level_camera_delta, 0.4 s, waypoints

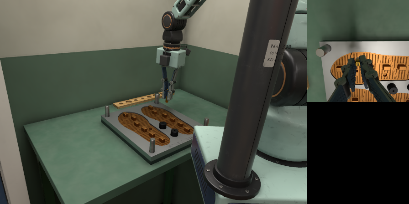R 75 331 861, 0 100 2, 80 1 -60, 11. Base. Camera 1284, 2 39 92, 100 -5 0

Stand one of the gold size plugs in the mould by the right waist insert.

R498514408498500499489 B500500500
